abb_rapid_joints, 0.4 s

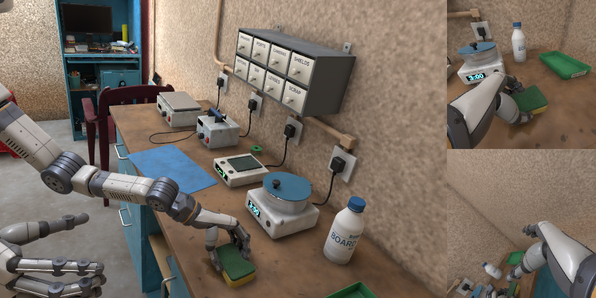R joints 22 18 -38 127 -23 -58 122, 508 -12 259, 68 72 -11, 73 -67 12, 96, tips 15 -12 123, 21 106 124, 4 106 125, -13 107 122, -28 104 102. L joints 35 12 -7 65 -3 -45 62, 666 250 26, 51 -28 -82, -68 -71 -18, 50, tips 16 -12 125, 21 -77 125, 4 -76 125, -13 -72 122, -27 -73 110. Torso joints 558. Camera 739 -248 583, -22 85 -48, 94 31 11
T_ROB_R: MoveAbsJ [21.9,17.8,-37.7,126.8,-23.0,-58.1,122.5], vmax, fine, tool0;
T_ROB_R: g_MoveTo 96.0;
T_ROB_R: Set_thumb [14.9,-12.0,123.1];
T_ROB_R: Set_index [21.1,105.6,124.2];
T_ROB_R: Set_middle [3.9,106.3,125.3];
T_ROB_R: Set_ring [-12.6,106.7,121.6];
T_ROB_R: Set_little [-28.2,104.3,102.2];
T_ROB_L: MoveAbsJ [35.3,12.2,-6.7,65.1,-3.5,-44.7,61.6], vmax, fine, tool0;
T_ROB_L: g_MoveTo 49.7;
T_ROB_L: Set_thumb [16.0,-11.8,124.9];
T_ROB_L: Set_index [21.3,-76.6,125.2];
T_ROB_L: Set_middle [3.7,-76.2,125.4];
T_ROB_L: Set_ring [-13.0,-72.1,122.2];
T_ROB_L: Set_little [-27.4,-72.7,109.5];
Set_torso [557.9];

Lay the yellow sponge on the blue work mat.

T_ROB_R: MoveAbsJ [21.9,17.7,-37.7,126.8,-23.0,-58.2,122.5], vmax, fine, tool0;
T_ROB_L: MoveAbsJ [26.2,14.1,-6.4,79.2,-2.6,-50.2,63.0], vmax, fine, tool0;
T_ROB_L: g_MoveTo 34.3;
T_ROB_L: Set_thumb [15.3,-17.4,124.4];
T_ROB_L: Set_index [21.6,-75.4,125.0];
T_ROB_L: Set_middle [4.0,-74.7,125.0];
T_ROB_L: Set_ring [-12.8,-69.6,121.8];
T_ROB_L: Set_little [-27.4,-72.4,109.5];
